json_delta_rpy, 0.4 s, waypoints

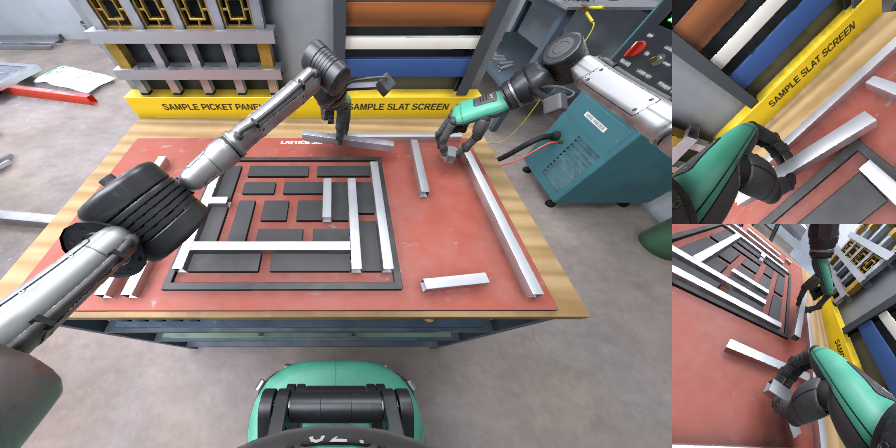R 648 -286 71, 0 0 -100, 29 96 0, 16, tips 15 32 124, 24 63 125, 7 62 125, -10 41 57, -22 41 52. L 707 -14 70, 0 0 -100, -99 14 0, 16, tips 15 -31 124, 23 -62 125, 6 -62 125, -10 -41 57, -22 -41 52. Base. Head 0 41. Camera 193 -1 427, 56 0 -83, 0 -100 0

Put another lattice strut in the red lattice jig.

{"right": {"position": {"x": -38.3, "y": 51.3, "z": 8.2}, "rotation": {"roll": -0.1, "pitch": 0.0, "yaw": -17.2}, "grip": 0.01, "thumb": {"thumb_x": 2.0, "thumb_y": 12.0, "thumb_z": -4.0}, "index": {"index_x": -0.9, "index_y": -5.7, "index_z": -1.7}, "middle": {"middle_x": -0.5, "middle_y": -5.5, "middle_z": -2.1}, "ring": {"ring_x": -0.8, "ring_y": 1.8, "ring_z": -1.2}, "little": {"little_x": 0.2, "little_y": 0.5, "little_z": -0.5}}, "left": {"position": {"x": -31.4, "y": 54.2, "z": 6.7}, "rotation": {"roll": -0.4, "pitch": 0.2, "yaw": -17.9}, "grip": 0.01, "thumb": {"thumb_x": 0.6, "thumb_y": -11.1, "thumb_z": -3.0}, "index": {"index_x": -0.8, "index_y": 5.3, "index_z": -2.4}, "middle": {"middle_x": -0.5, "middle_y": 4.6, "middle_z": -1.5}, "ring": {"ring_x": 0.1, "ring_y": -1.2, "ring_z": -1.1}, "little": {"little_x": 0.3, "little_y": -0.3, "little_z": -0.9}}, "base": {"forward": -0.1, "left": 0.1, "turn_left": 0.0}, "head": {"pan": 0.0, "tilt": -0.1}}
